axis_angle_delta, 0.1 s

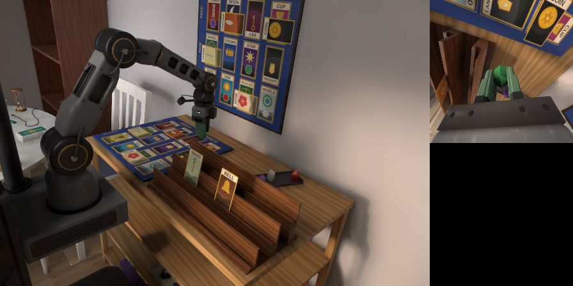R 540 -18 167, 1 0 -100, 88 48 1, 23. Base. Camera -162 -832 635, 62 65 -44, 75 -66 6

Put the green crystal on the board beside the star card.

position: -1.4 6.0 -1.9; rotation: -0.11 0.69 0.71 0.7; gripper: 0.0
base: 0.0 0.0 0.0
